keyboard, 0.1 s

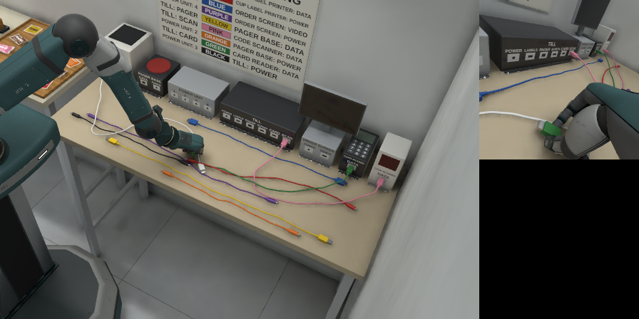R -78 1173 1096, 2 93 37, 100 0 -5, 5, tips 14 33 124, 16 61 125, 7 44 69. Base. Camera 2039, 5 74 67, 100 -6 0

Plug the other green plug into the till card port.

> i4 e3 l1 x5
